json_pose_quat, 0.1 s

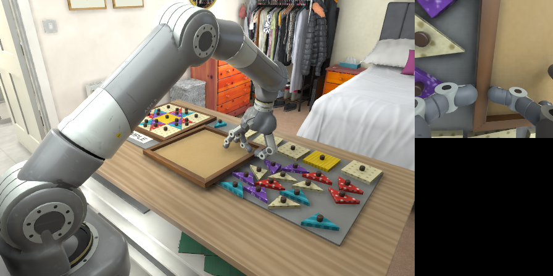R 726 8 36, 0 15 -99, 2 99 15, 12, tips 0 -20 158, 30 95 176, 0 15 161, -30 95 176. Base. Camera -46 -461 533, 67 59 -44, 66 -75 -1
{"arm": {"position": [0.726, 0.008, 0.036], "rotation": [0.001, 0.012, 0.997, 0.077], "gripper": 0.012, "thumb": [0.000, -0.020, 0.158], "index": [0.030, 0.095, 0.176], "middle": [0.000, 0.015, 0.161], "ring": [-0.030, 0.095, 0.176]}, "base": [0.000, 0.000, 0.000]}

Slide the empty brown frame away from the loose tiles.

{"arm": {"position": [0.725, 0.009, 0.031], "rotation": [0.002, 0.011, 0.997, 0.077], "gripper": 0.000, "thumb": [0.000, -0.015, 0.156], "index": [0.030, 0.095, 0.175], "middle": [0.000, 0.007, 0.156], "ring": [-0.030, 0.094, 0.176]}}
